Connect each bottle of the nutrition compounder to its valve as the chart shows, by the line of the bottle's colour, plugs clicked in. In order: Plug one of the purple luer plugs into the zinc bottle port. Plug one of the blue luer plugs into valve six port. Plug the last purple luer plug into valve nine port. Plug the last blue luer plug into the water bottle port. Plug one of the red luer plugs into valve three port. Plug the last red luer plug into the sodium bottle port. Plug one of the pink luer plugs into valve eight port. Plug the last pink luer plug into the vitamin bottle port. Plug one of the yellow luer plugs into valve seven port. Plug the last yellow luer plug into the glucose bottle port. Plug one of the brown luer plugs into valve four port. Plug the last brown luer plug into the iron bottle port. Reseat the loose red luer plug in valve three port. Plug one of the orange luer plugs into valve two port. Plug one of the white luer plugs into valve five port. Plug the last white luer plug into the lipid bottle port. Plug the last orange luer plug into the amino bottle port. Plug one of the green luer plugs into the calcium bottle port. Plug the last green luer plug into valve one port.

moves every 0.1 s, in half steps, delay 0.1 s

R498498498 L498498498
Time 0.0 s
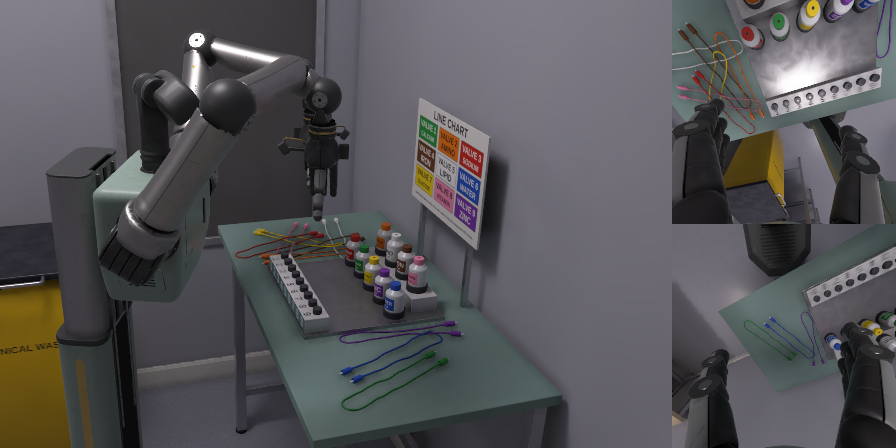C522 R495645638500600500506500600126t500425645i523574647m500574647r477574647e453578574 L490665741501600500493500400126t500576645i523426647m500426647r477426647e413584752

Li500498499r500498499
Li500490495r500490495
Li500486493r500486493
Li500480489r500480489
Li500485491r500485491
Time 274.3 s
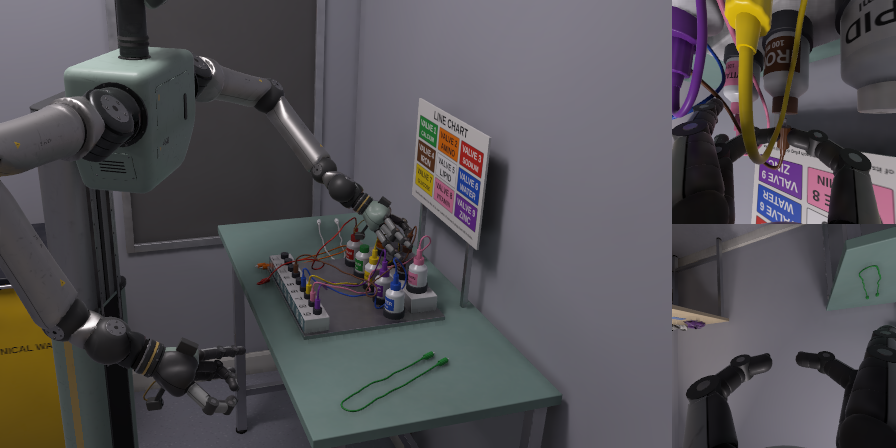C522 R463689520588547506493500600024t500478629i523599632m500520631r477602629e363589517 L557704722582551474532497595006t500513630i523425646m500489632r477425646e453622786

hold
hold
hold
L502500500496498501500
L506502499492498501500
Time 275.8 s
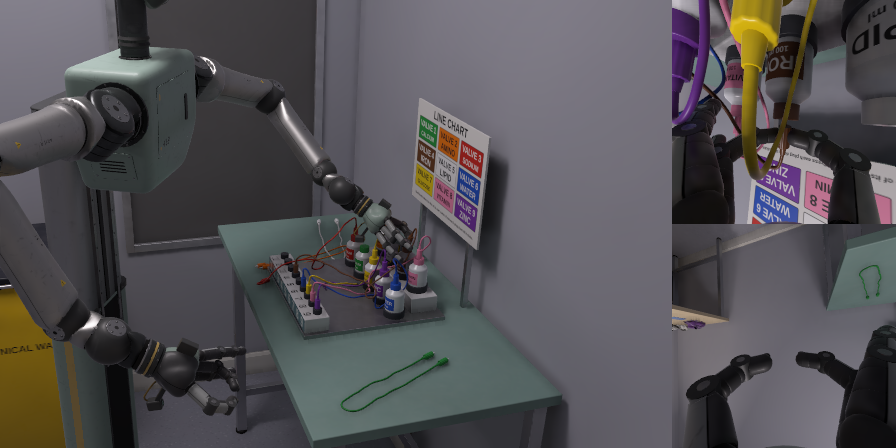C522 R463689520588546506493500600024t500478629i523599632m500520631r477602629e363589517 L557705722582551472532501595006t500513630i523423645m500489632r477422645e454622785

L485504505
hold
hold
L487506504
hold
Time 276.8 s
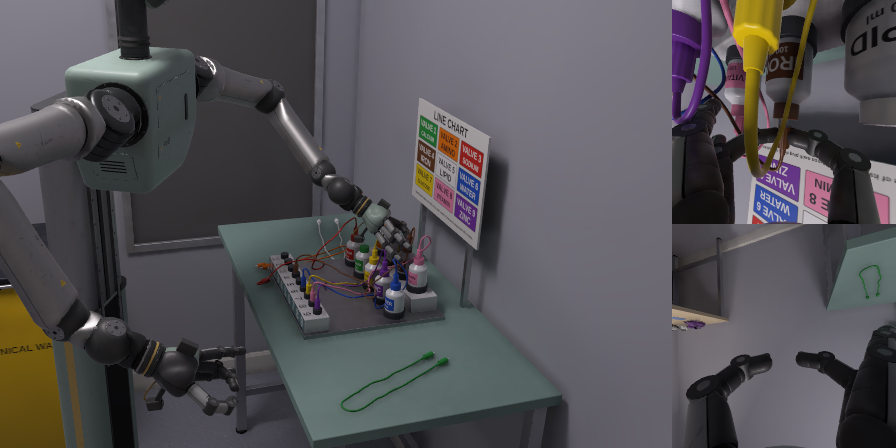C522 R463689520588546506493500600024t500478629i523599632m500520631r477602629e363588517 L557705722582550472531501595006t500513630i523423645m500489632r477422645e454622785

L487516504
L487518504
L487520504
L487522504
L485524505
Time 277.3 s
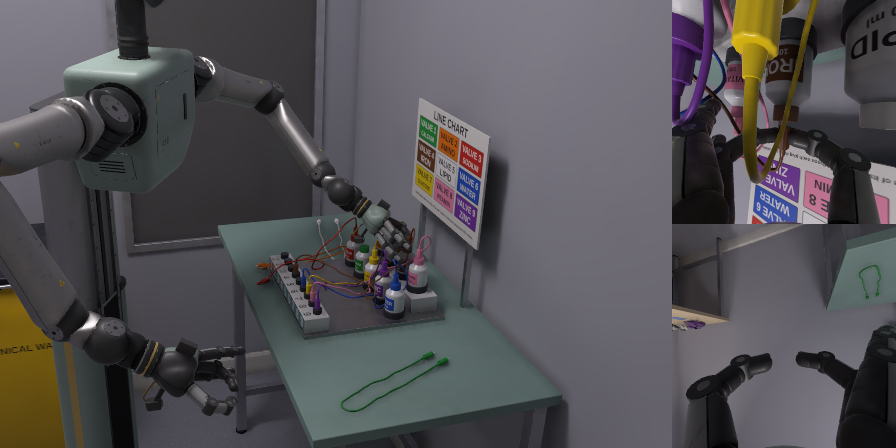C522 R463689519588546506493500600024t500478629i523599632m500520631r477602629e363589517 L557706722582550472531501595006t500513630i523423645m500489632r477422645e454623785

L485526505
L487526504
L487520504
L489514504
hold
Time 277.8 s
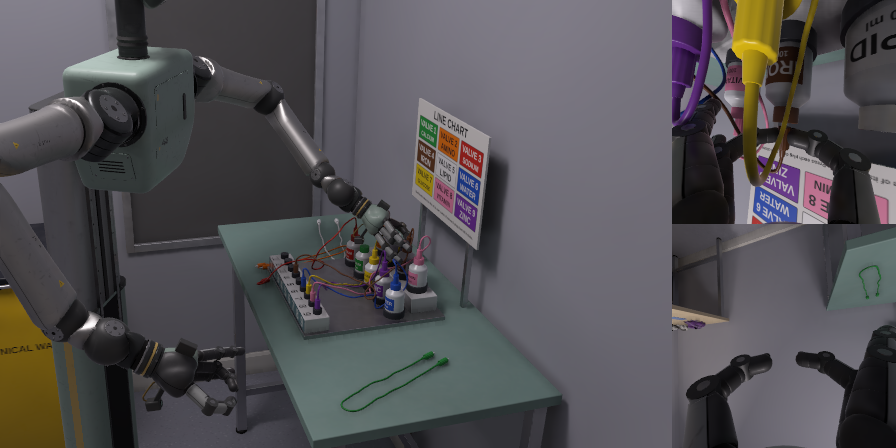C522 R463689519588546506493500600024t500478629i523599632m500520631r477602629e363589517 L557706722582550472531501595006t500513630i523423645m500489632r477422645e454623785

L489512504
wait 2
L489514504
hold
L488516502
L488518502
hold
L489520504
L489522504
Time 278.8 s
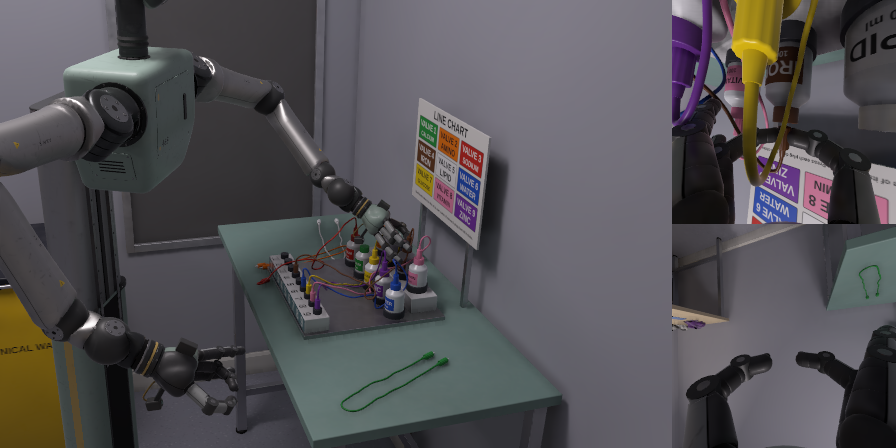C522 R463689520588546506493500600024t500478629i523599632m500520631r477602629e363589517 L557706722582550472531501595006t500513630i523423645m500489632r477422645e454623785

hold
L487524504
hold
L488518502
L490512502
L490510502
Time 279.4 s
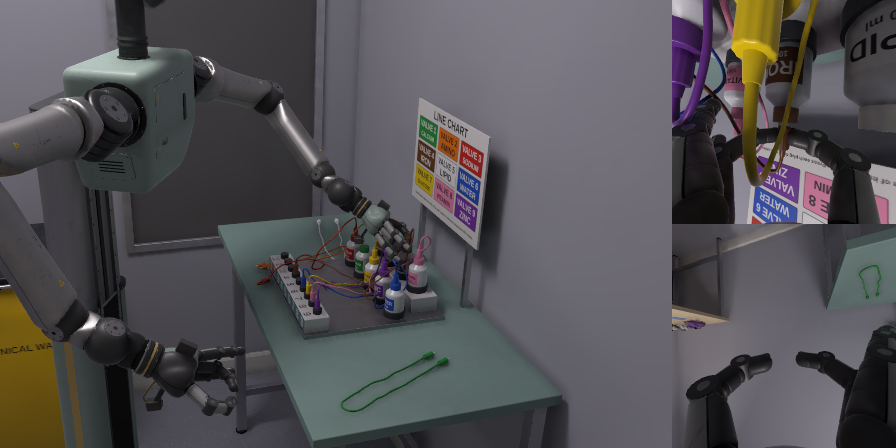C522 R463689519588546506493500600024t500478629i523599632m500520631r477602629e363589517 L557706722582550472531501595006t500513630i523423645m500489632r477422645e454623785

hold
hold
L490504502
L490496502
L496488501
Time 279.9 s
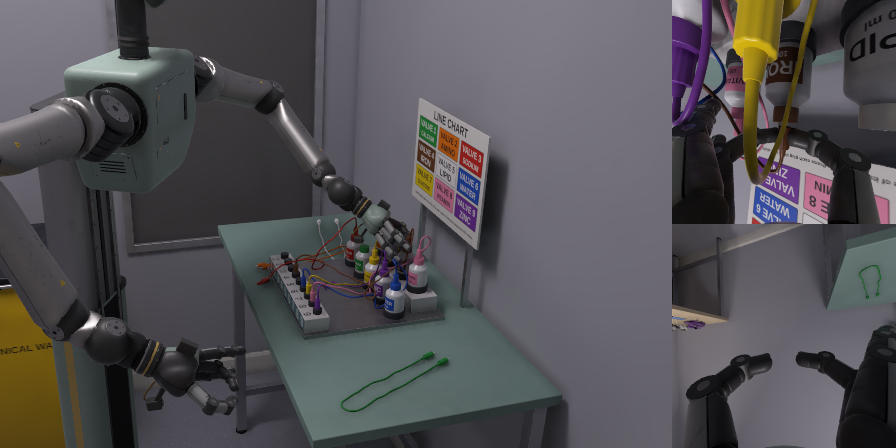C522 R463689520588546506493500600024t500478629i523599632m500520631r477602629e363589517 L557706722582551473532501595006t500513630i523423645m500489632r477422645e454623785

L500482500
L500480500
hold
Lt500484489i500501500m500525482r500502501
Lt500488492i500503501m500520487r500504502
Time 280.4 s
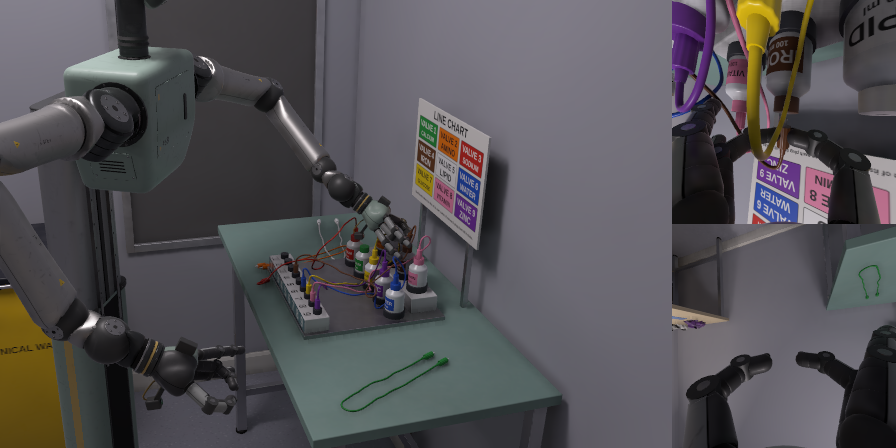C522 R462689520588546506493500600024t500478629i523599632m500520631r477602629e363588517 L557703722581551473532501595006t500513630i523423645m500489632r477422645e453621786

Lt500490494i500502501m500516490r500503501
Li500500501r500501500
Li500498500r500499500
hold
L498500500
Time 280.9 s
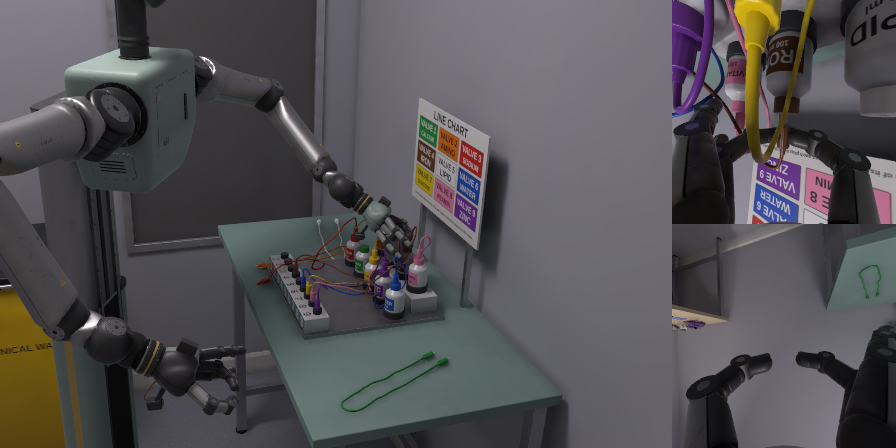C522 R463689520588546506493500600024t500478629i523599632m500520631r477602629e363589517 L557703722581551473532501595006t500513631i523424646m500489632r477424646e454621786

L502502500t500490493i500499499r500499499
L504506499
L502514500
L498518502
L490514504502500500500t500489493m500517489
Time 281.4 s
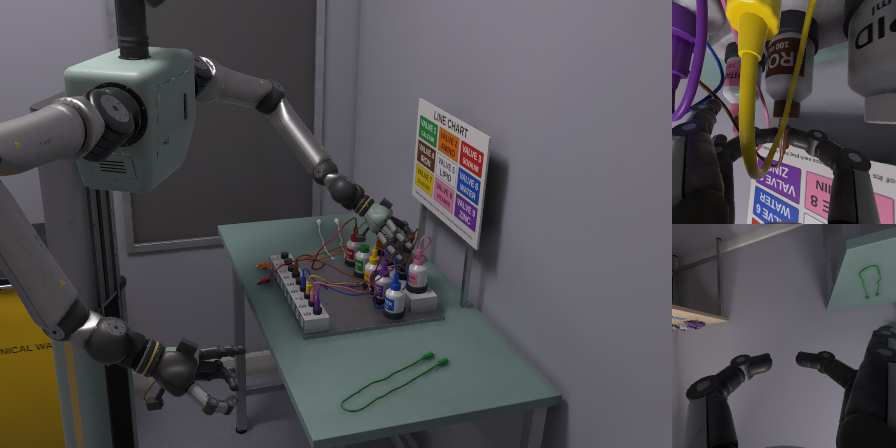C522 R463689520588546506493500600024t500478629i523599632m500520631r477602629e363589517 L558705722582551472532501595006t500513630i523423645m500489632r477423645e454623785

L487514504t500488492m500520487
L487514504t500486490m500522484
L485516507t500484489m500525482
Lt500483488m500527480
L489510504t500481486m500529477
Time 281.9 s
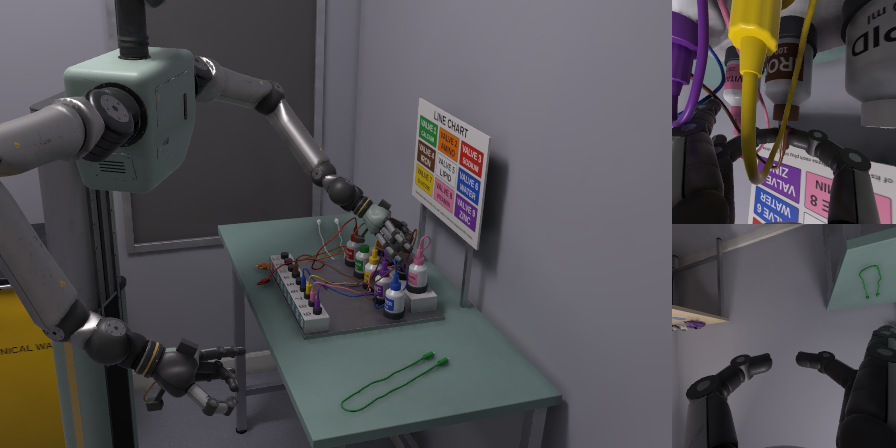C522 R463689519588546506493500600024t500478629i523599632m500520631r477602629e363589517 L557706722582550473532500595006t500513630i523423645m500489632r477423645e454623785

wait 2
L489512504
L489514504
L489518504
L489520504
L489522504
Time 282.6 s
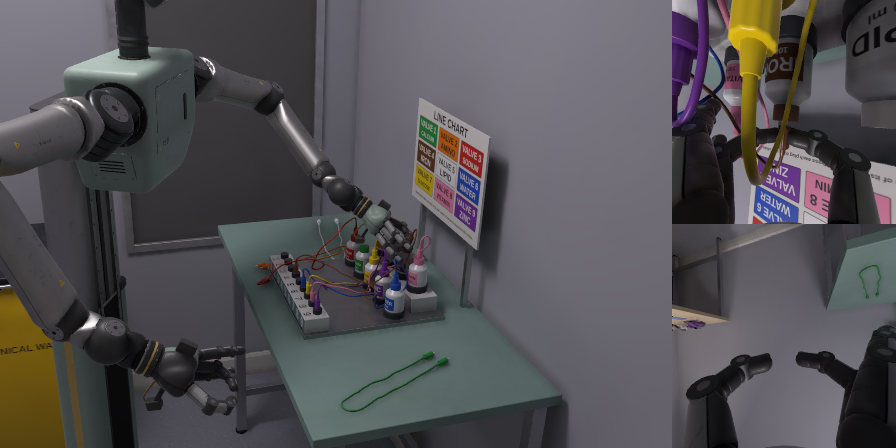C522 R463689519588546506493500600024t500478629i523599632m500520631r477602629e363589517 L557706722582550473531500595006t500513630i523423645m500489632r477423645e454623785

L489524504
L487526504
L487528504
L487530504
hold
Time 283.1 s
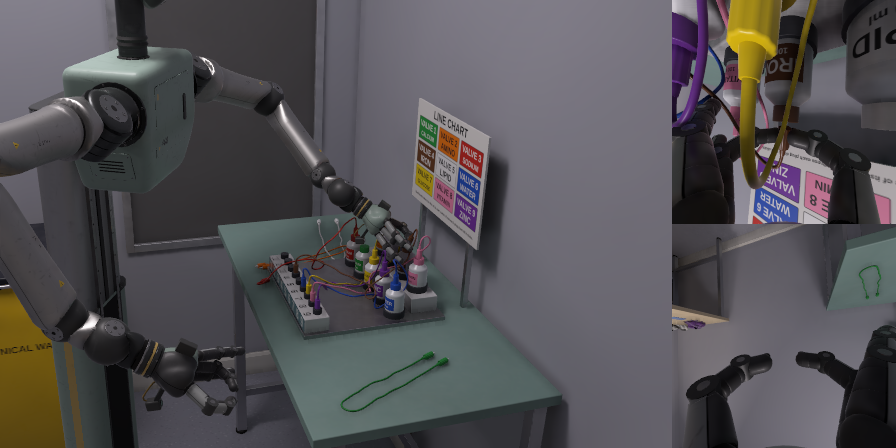C522 R463689519588546506493500600024t500478629i523599632m500520631r477602629e363589517 L558706722582549473531500595006t500513630i523423645m500489632r477423645e454624784

L487524504
L489518504
L489516504
hold
hold
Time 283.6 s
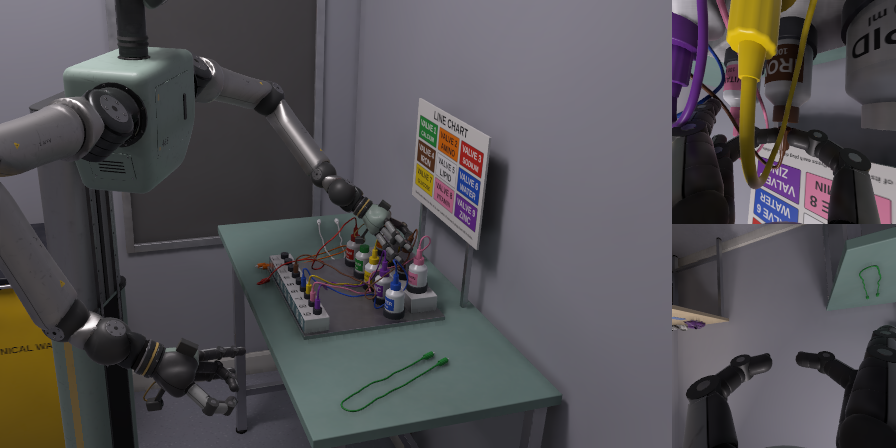C522 R463689519588546506493500600024t500478629i523599632m500520631r477602629e363589517 L558706722582550473532500595006t500513630i523423645m500489632r477423645e454624785

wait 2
L487518504
hold
L487520504
hold
L487522504
hold
L487524504
L487526504
hold
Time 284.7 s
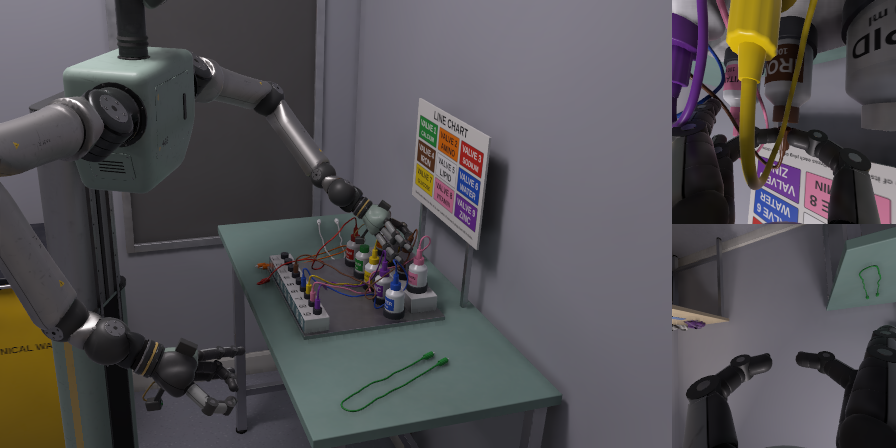C522 R463689519588546506493500600024t500478629i523599632m500520631r477602629e363589517 L558706722582550473531500595006t500513630i523423645m500489632r477423645e454624784

L485528505
hold
L487522504
L487516504
L489514504
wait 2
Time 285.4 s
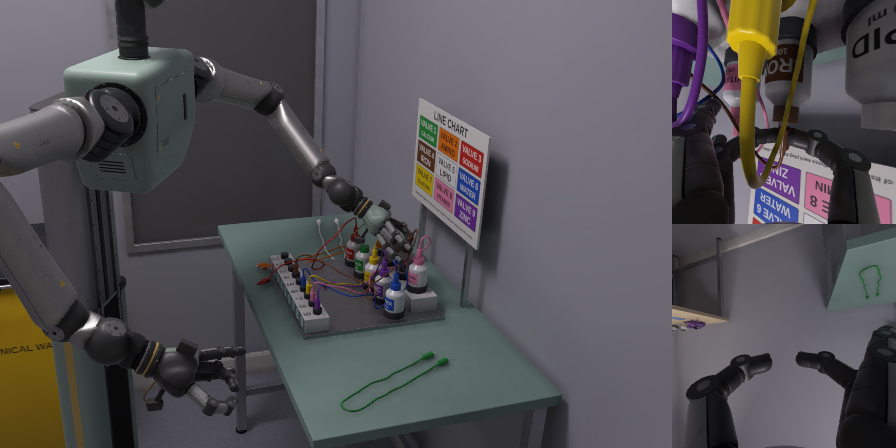C522 R463689519588546506493500600024t500478629i523599632m500520631r477602629e363589517 L558706722582550473532500595006t500513630i523423645m500489632r477423645e454624785

hold
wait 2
L489506504e504494499
L489500504
L494492503
L498486500
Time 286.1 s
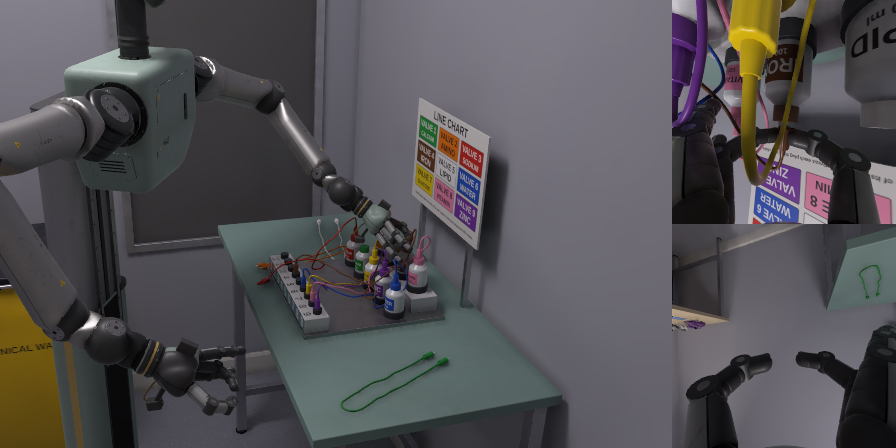C522 R463689519588546506493500600024t500478629i523599632m500520631r477602629e363589517 L557706722582551473532500595006t500513630i523423645m500489632r477423645e454622785

L498486500
Lt500483487m500527479
Lt500486490i500502501m500522484r500502501
Lt500490493i500503501m500517489r500503502
Lt500490494i500502501m500516490r500502501
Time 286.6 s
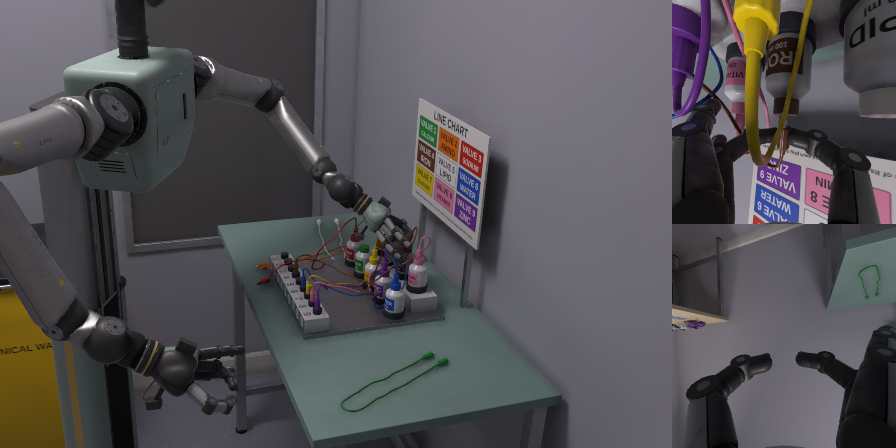C522 R463689520588546506493500600024t500478629i523599632m500520631r477602629e363589517 L557704722582551473532500595006t500513630i523424646m500489632r477423645e454622785

Li500499500r500500501
Lr500499499
L496496503
hold
L498504502
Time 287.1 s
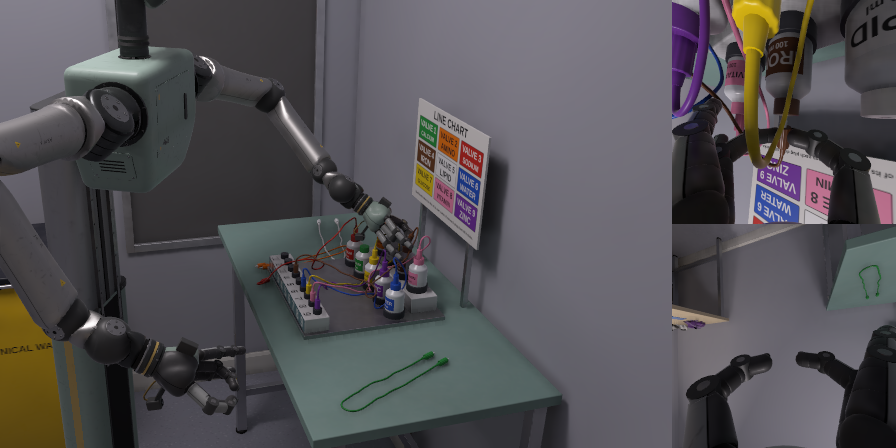C522 R463689520588546506493500600024t500478629i523599632m500520631r477602629e363589517 L557704722581551473532500595006t500513630i523423646m500489632r477424646e454621785

L498514500
L496516501
L492508503
L489508504t500488492i500499499m500519488r500498500
L489508504t500486490m500521485
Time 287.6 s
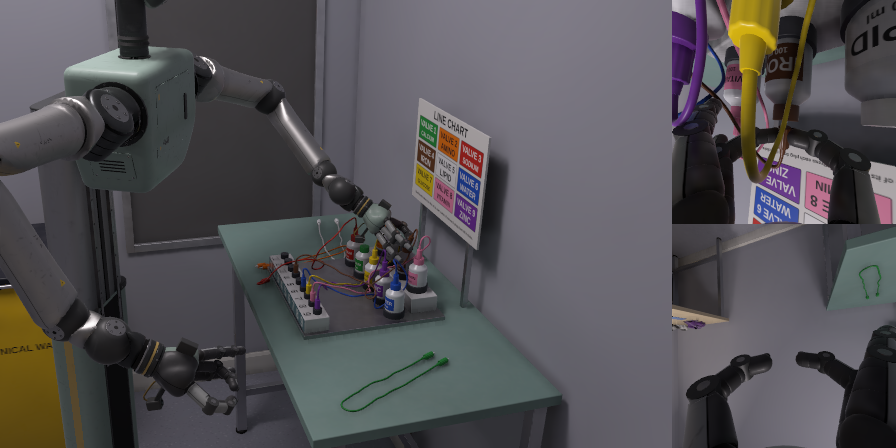C522 R463689519588546506493500600024t500478629i523599632m500520631r477602629e363589517 L557705722582551473532500595006t500513631i523423646m500489632r477424645e454623785

L487508504t500485489m500524483r500499500
Lt500483488m500526481
Lt500482486m500528478
Lt500481486m500529477
hold
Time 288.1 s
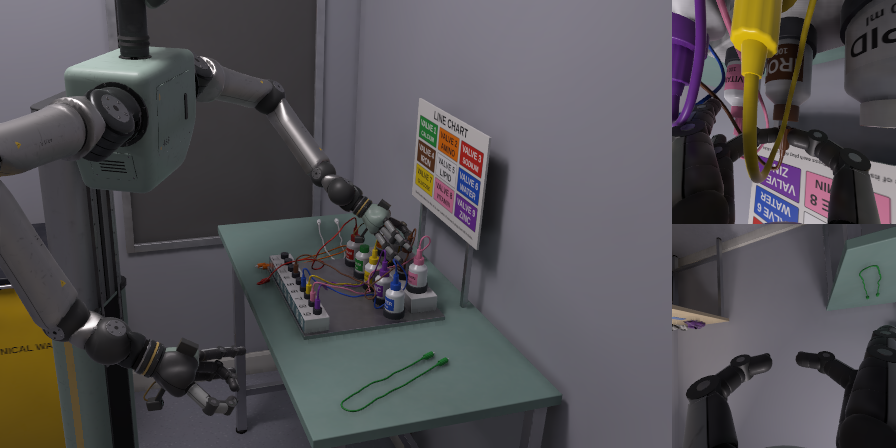C522 R463689520588546506493500600024t500478629i523599632m500520631r477602629e363589517 L557706722582550473532500595006t500513631i523423645m500489633r477422645e454623785

hold
L489512504
L489514504
L489516504
L489518504
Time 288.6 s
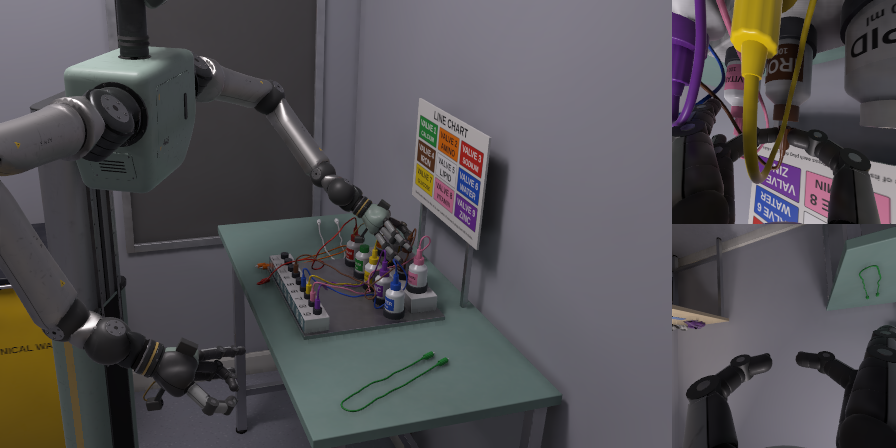C522 R463689519588546506493500600024t500478629i523599632m500520631r477602629e363588517 L557706722582550473532500595006t500513631i523423645m500489633r477422645e454623785

L489520504
L489524506
L487524506
L487526504
L487528504
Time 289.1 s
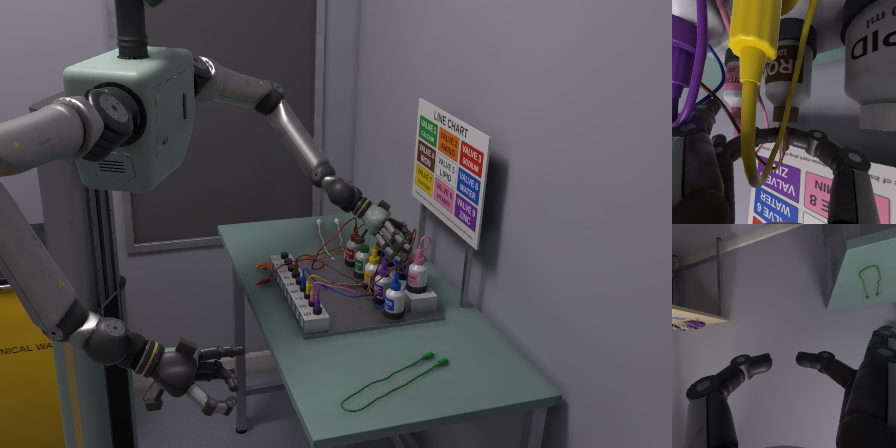C522 R463689519588546506493500600024t500478629i523599632m500520631r477602629e363589517 L557706722582550473532500595006t500512630i523423645m500489632r477422645e454623784

L487524504
L489518504
L490514504
hold
hold
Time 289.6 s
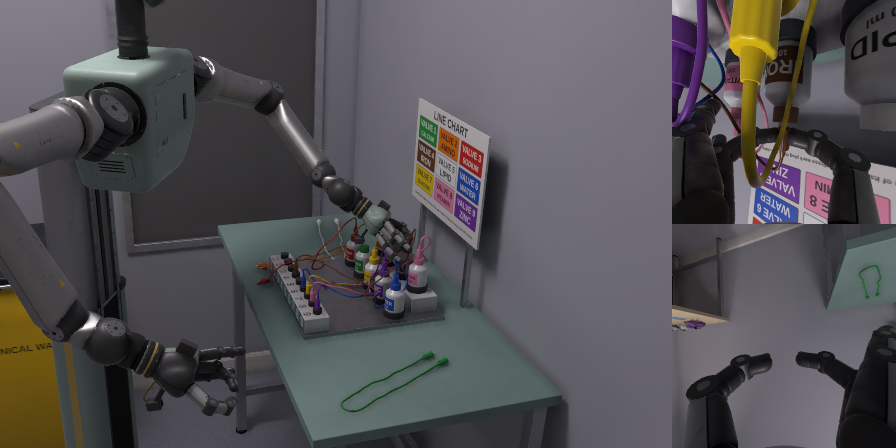C522 R463689519588546506493500600024t500478629i523599632m500520631r477602629e363589517 L557706722582550473532500595006t500513630i523423645m500489632r477422645e454623785

hold
L489516504
L489518504
hold
L489520504
hold
L489522504
L487524504
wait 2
L489518504
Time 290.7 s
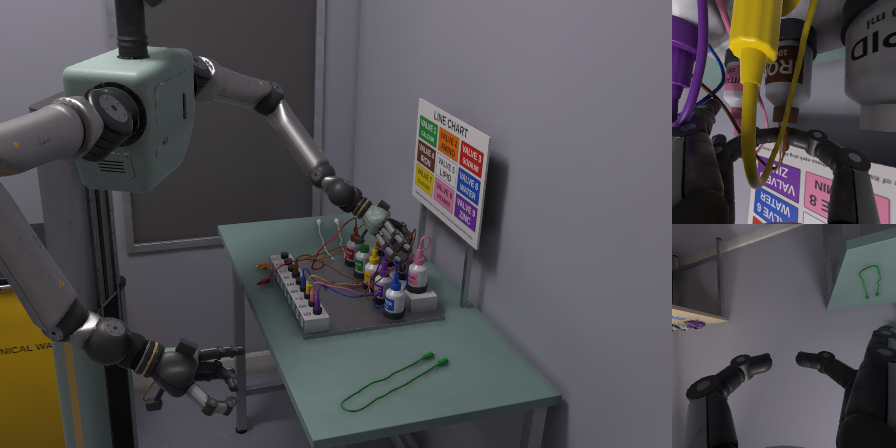C522 R463689519588546506493500600024t500478629i523599632m500520631r477602629e363589517 L557706722582550473531500595006t500513630i523423645m500489632r477422645e454623784

L490512504
hold
hold
hold
L490504504
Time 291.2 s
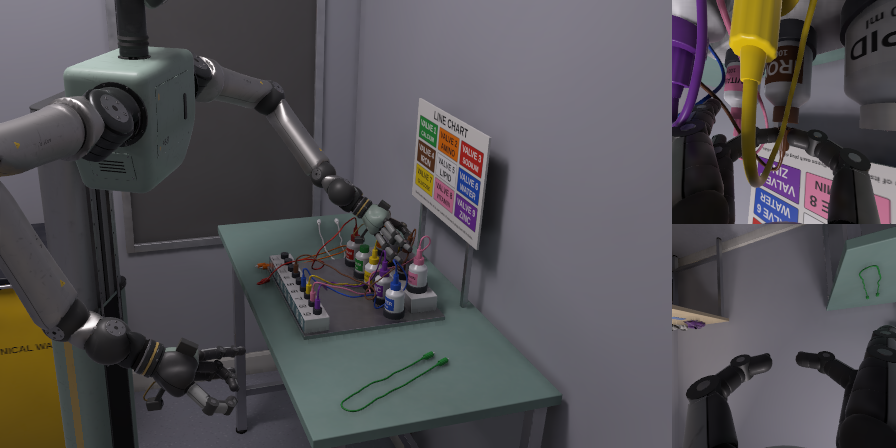C522 R463689520588546506493500600024t500478629i523599632m500520631r477602629e363589517 L557706722582550473532500595006t500513630i523423645m500489632r477422645e454623785

L490496504
L496488503
L500482502
L500482500
Lt500482487m500527479
